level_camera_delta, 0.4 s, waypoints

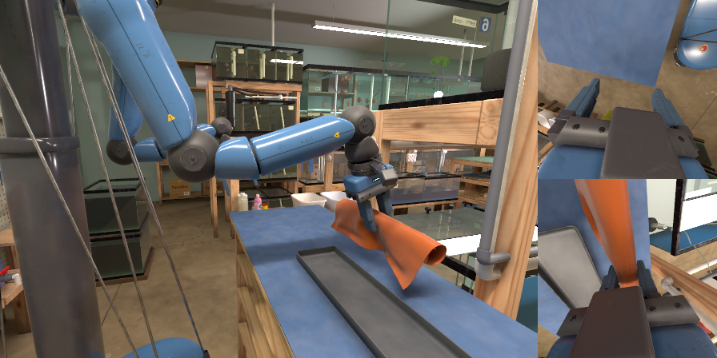R 246 203 558, 32 94 10, 90 -33 26, 35. L -100 211 943, 30 95 6, -93 31 -19, 94. Base. Camera 314, 0 19 98, 100 0 0

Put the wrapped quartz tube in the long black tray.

R527516416498501503496 L501500500500500501501 B500500500
